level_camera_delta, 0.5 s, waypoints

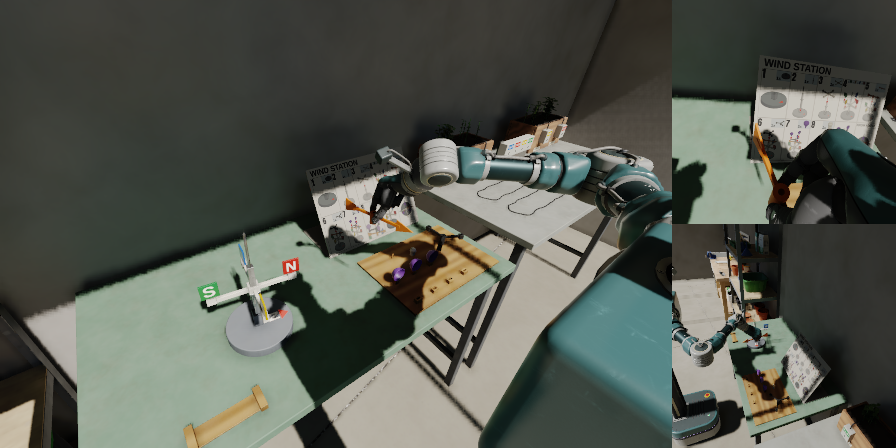R 101 413 652, -36 93 -5, -12 1 99, 4, tips 15 33 125, 15 62 125, 7 44 65, -10 42 58, -22 41 53. Base. Camera 683, 1 56 83, 100 -2 0

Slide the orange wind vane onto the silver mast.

R401466460499429500496t500508498i501493498m500500501r500499500l500500500 B500500500
